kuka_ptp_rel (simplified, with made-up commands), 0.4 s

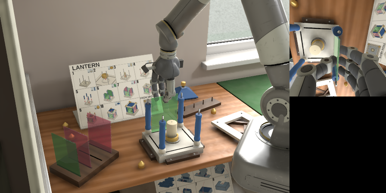R joints 15 20 -11 115 -9 45 4, 519 -215 186, 8 -8 -99, 74 -67 11, 0, tips 0 -12 175, 30 9 178, 0 9 178, -30 9 177. Torso joints 776. Base. Camera 23 922 793, 41 -80 -44, -89 -45 -1

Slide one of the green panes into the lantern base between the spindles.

PTP_REL {A1 0.08, A2 0.59, A3 0.07, A4 0.22, A5 0.44, A6 -0.96, A7 0.14}
